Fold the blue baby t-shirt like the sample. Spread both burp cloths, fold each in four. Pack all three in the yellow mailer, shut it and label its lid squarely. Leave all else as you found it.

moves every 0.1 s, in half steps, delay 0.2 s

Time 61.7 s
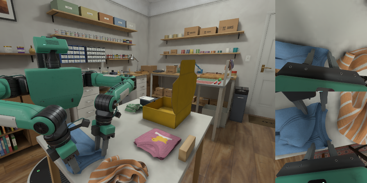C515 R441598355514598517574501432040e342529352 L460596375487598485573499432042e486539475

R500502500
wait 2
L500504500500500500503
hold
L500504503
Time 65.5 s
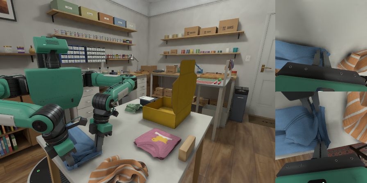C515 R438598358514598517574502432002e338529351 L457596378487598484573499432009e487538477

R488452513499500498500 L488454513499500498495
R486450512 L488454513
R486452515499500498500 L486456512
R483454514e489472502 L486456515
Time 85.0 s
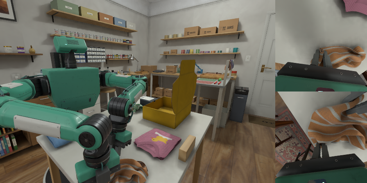C515 R473600330500600500583500556005e383532351 L478595361488598484584502445014e504538461

R502504506 L500498503500500500495
L500498503500500500495
hold
hold
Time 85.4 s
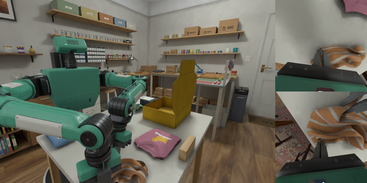C515 R474600330500600500583500556002e384532351 L477595361488598484584502445008e504538461

L500498500
hold
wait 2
R497490505500508500500 L502484506
R495472507500516500500 L505470512
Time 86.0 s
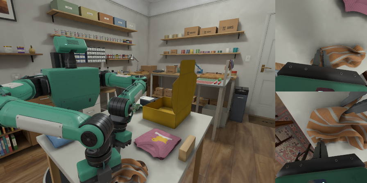C515 R474600330500600500583500556002e384532351 L478595361488598484584502445008e504538460

R491452508500522500500 L505456515
R489442509500522500500 L506450516
R488438508500522500500 L507444518e506472510
R488436508500522500500 L510442518e505468509
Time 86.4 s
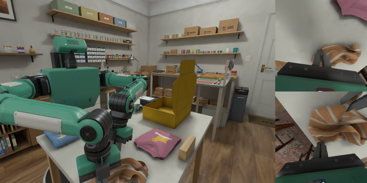C515 R473595331500600500588500547002e382529351 L478590362488598484584502445008e506535462

R488434510500522500500e491462505 L509440519
R486434512500522500500e491460505 L507440520
R486434512500522500500e493470504 L508440522
R486438512500522500500e493476504 L510444521
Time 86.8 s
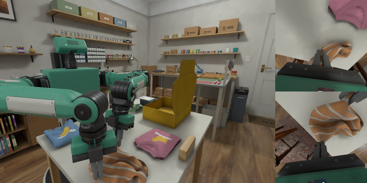C515 R471584332500600500594500534002e379522351 L480580365488598484584502445008e508529465

R486440515502524499500 L510444521502502499500
R486440517504528499500 L508444525503504497500
R486440520504530499500 L508442527503504497500
R486440523504530499500 L508442530505504496500
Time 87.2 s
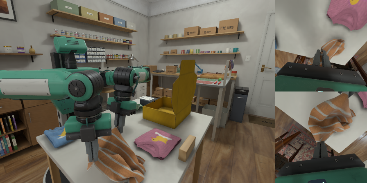C515 R468569334501600500599499516002e376515351 L482567369488598484583502445008e509523469

R485440526504528499500 L509440532505504496500
R485440529506528498500 L508440533503504497500e502470514
R488442532506530498500 L509442535503504497500e502468517
R488442532504530499500 L509446535502504496500e502470517
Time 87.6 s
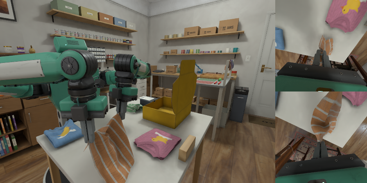C515 R465558338502600503600498497002e372510352 L484556375490599487582501443008e510517472

R491446532504528499500 L509448537505506496500
R492450533504528499500 L513450539505506496500
R493458532504530499500 L514456541503504497500
R496460532504528499500 L514462541503504497500
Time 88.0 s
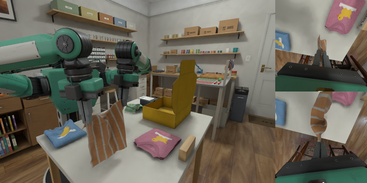C515 R463545345504600506596497473002e369504353 L486543382492599490580500440008e511510476

R502464536503520500500 L518464542
R507466542502514499500e512476514 L522468547
R515470551500510500500 L529472554
R520472557500508500500 L531472560e522490550
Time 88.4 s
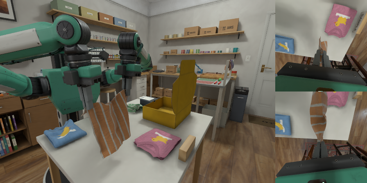C515 R462537350506600508590498456002e368500354 L489536389494599492578500437008e513506482

R527474564501508502500 L535472565e522490555
R529474567500508500500 L536474566
R533474569500508500500 L538476565
R533476569502508499500 L538476565
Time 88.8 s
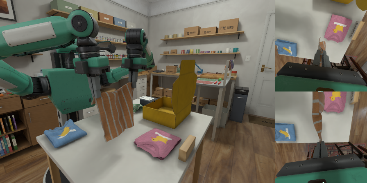C515 R467531362506600508586499449002e372494358 L496529403494599492578500437008e518504493

R532480567503508500500 L538476565e513492558
R531480563500508500500 L534480561e507480560
R528482560500510500500 L532482555e505482554
R525484553500510500500 L528484547
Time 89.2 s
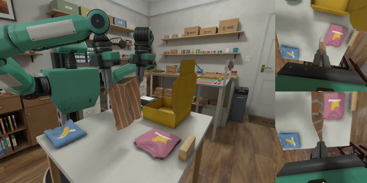C515 R474526377506599508583499444002e380491364 L504524416494599492578500437008e522504506

R520488541500508500500 L523486538
R515490529502508499500 L516490528
R507494518 L506494516
hold
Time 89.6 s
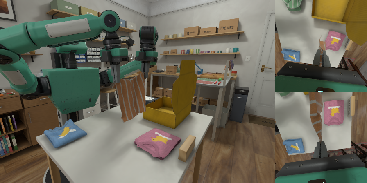C515 R479523387506600507580499439002e386488369 L510521426494599492578500437008e523502516

R496498501500500500500
hold
hold
R497498500
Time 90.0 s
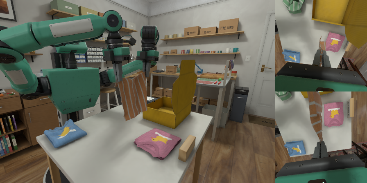C515 R481522390507599508578500437002e388487371 L512521428494599492578500437008e524502518

R496498498
R495498497 L496498498
hold
hold
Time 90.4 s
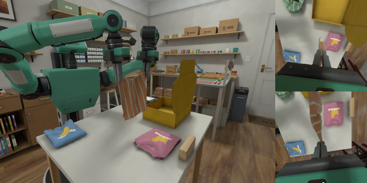C515 R481522390507599508578500437002e388487371 L512521428494599492578500437008e524502518

L496498501
hold
hold
hold
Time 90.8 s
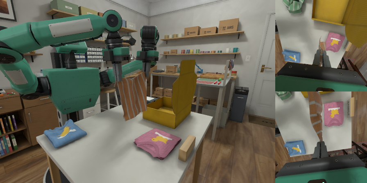C515 R481522389507599508578500437002e387487370 L512521428494599492578500437008e523502518

hold
hold
hold
hold
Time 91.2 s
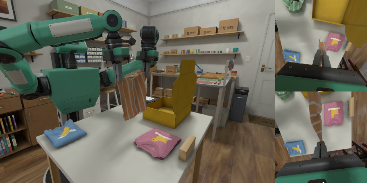C515 R481522389507599508578500437002e387487370 L512521428494599492578500437008e524502518

hold
hold
R497508500 L500508500
R499520498 L503520500
R500530494 L503530500
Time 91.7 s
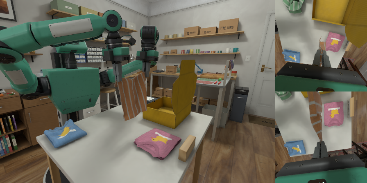C515 R481522389507599508578500437002e387487370 L512521428494599492578500437008e524502518

R502534493 L504534502
R500536494500500500500e505514493 L506536500
R500538497e505514493 L506538500e505516506
R502540496e506518492 L504540502
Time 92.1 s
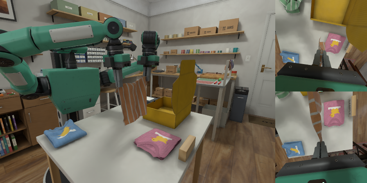C515 R481528388507599508578500437002e387490368 L513527428494599492578500437008e525505519

R500542494 L504540502
R500540497 L503540500
R499538498 L498538501
R493536504 L494536505500500497500
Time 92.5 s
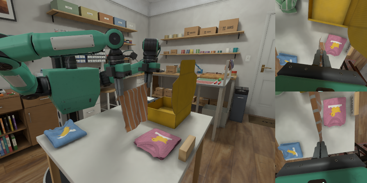C515 R482538387507599508578500437002e387493367 L515537428494599492578500437008e526508521

R485536507499500498500 L487534509502500496500
R479534513497500497500 L478532514505500496500
R472534519497500497500 L472532519505500496500
R467534526497500497500 L467532526505500496500e503506516
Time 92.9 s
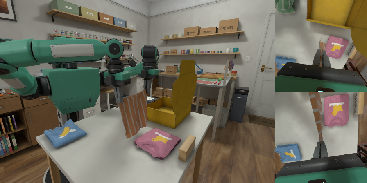C515 R481545388507599507578499437002e387496364 L514544429495600493578499437008e528512522

R462534530 L462534530505500496500e503506516
R460532530499500498500 L458532531505500496500e503506516
R458534528497500497500 L458532531503500497500
R461534528 L461532531503500497500
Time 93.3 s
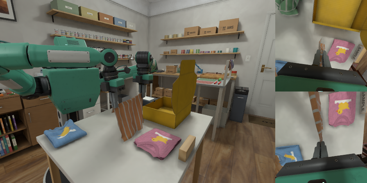C515 R474554394509599505578496437002e382497361 L507552435499600496578499437008e528514525

R465532527500500497500e483502493 L465532527505500496500
R468534525500500497500e486502493 L468534525
R469534522497500497500e488506492 L470534523
R470534521497500497500 L472532522
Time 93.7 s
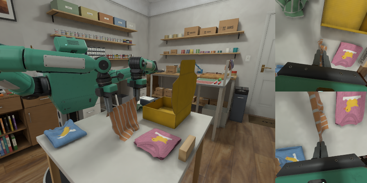C515 R467561400511599504578494438002e377498359 L499560441501600499578498437008e529516528

R472534522497500497500 L472534522499500498500
R473534521497500497500 L472534519
R473536521497500497500 L472534522
R475536519 L473534521
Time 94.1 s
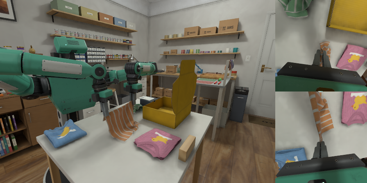C515 R462568404513599502578491438002e375499357 L494566445502600498578498437008e529518531

R473534518497500497500 L473534521e502510506
R473532521 L473532521e501508504
R473532521497500497500 L473530521499500498500
R475532519497500497500 L473530521
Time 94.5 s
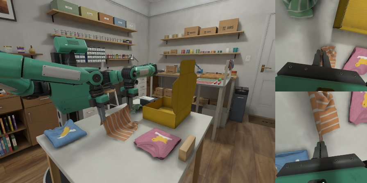C515 R456576409515599500578488438002e374500356 L488575449502600498578497437008e530521532

R475528519497500497500 L475530519
R475526519497500497500 L475526519
R473526518497500497500e503500500 L475524519
R473526518 L473522521499500498500
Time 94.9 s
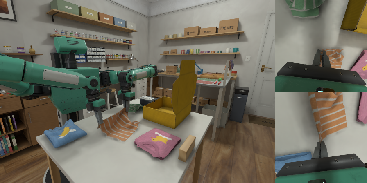C515 R451582412517599499577486438002e374502356 L484581453503600498578496437008e530524534

R473522521500500497500 L472522522
R472522522499500498500 L473522521
R472522522497500497500 L472522522
R473522521 L472520522
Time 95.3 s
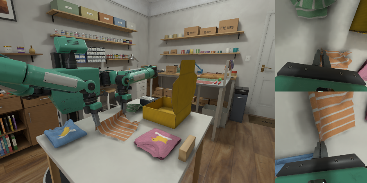C515 R446588416519598498577484438002e374502356 L479586457503600497578495438008e531526534

R473520521 L472520522
R473518518499500498500 L473518518
R478516517 L478514517e499504493
R481512514499500498500 L482510513e499500493
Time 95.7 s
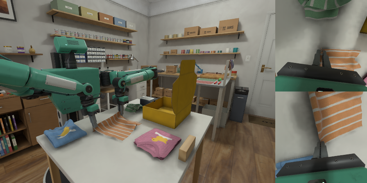C515 R440593421520598497577482439002e376503356 L472592462503600497578495438008e531528534

R485508510499500498500 L485508510499500498500e499500493
R490504506 L490504506
hold
L498498501
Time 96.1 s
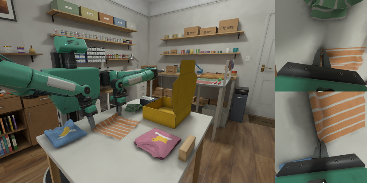C515 R436596424521598496577480439002e378504356 L469594465504600497578495438008e531529532

hold
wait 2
R498498501499500498513 L498498501500500500510
L498498501500500500509
hold
